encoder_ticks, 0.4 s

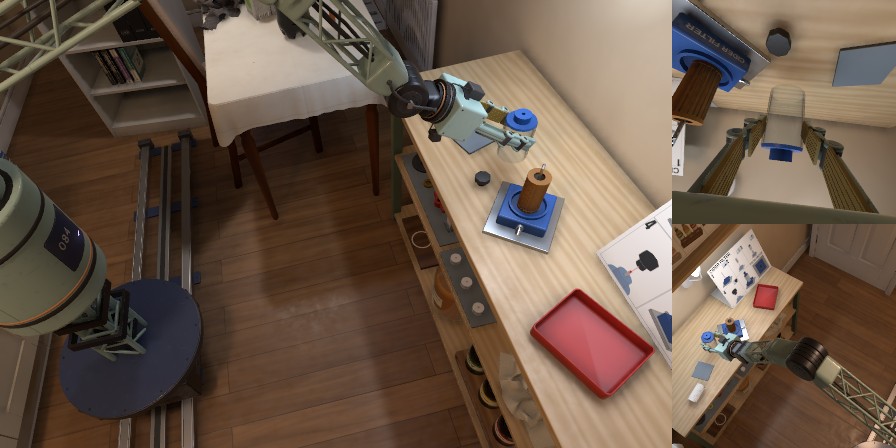R joints 1 66 78 1 -20 0, 1238 -26 136, 83 -2 -56, 3 100 0, 70. Torso joints 166. Camera 728 -718 887, 4 59 -81, 97 -21 -11
2061,2799,2930,2056,1825,2046,70,166

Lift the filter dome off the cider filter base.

2058,2828,2920,2056,1807,2045,60,166
